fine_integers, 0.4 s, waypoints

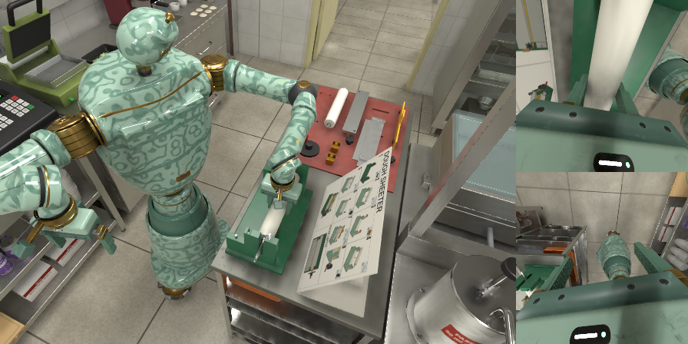R 360 -358 1140, 0 0 -100, -77 -64 0, 110. L 508 130 971, 0 1 -100, -91 -41 0, 47. Base. Camera 866 -313 1780, -47 46 -75, 68 73 1
35983,-35797,113980,28462,-13260,23,11000,50777,12970,97141,-26339,17016,89,4734,0,0,0

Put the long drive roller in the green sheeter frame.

35910,-35787,114009,28464,-13262,36,11000,50727,12994,94559,-26361,16985,72,3728,-6,2,1
